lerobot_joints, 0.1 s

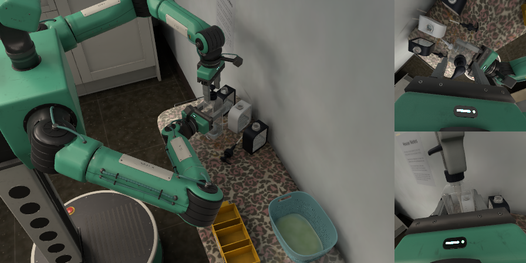R joints 70 36 -107 118 -38 -64 -71, 600 -32 917, 90 43 0, 43 -90 0, 56. L joints 96 12 -90 87 -84 91 -154, 585 -38 993, -1 0 -100, -75 -66 1, 62. Torso joints 594. Base. Camera 235 -1018 1882, 19 67 -72, 94 -34 -6
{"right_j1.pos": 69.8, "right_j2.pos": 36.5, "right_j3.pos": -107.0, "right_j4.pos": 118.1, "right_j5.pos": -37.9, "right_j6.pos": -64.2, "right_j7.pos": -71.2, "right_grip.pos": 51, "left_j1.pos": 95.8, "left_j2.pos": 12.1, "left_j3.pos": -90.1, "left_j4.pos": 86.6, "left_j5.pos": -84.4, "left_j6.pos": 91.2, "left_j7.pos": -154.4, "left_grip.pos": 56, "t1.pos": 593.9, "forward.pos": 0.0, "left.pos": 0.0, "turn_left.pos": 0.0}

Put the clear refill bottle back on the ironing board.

{"right_j1.pos": 69.9, "right_j2.pos": 37.0, "right_j3.pos": -107.0, "right_j4.pos": 118.2, "right_j5.pos": -38.1, "right_j6.pos": -63.9, "right_j7.pos": -71.0, "right_grip.pos": 45, "left_j1.pos": 98.7, "left_j2.pos": 11.6, "left_j3.pos": -88.4, "left_j4.pos": 85.6, "left_j5.pos": -82.1, "left_j6.pos": 94.0, "left_j7.pos": -152.1, "left_grip.pos": 53, "t1.pos": 593.9, "forward.pos": 0.1, "left.pos": 0.0, "turn_left.pos": 0.0}
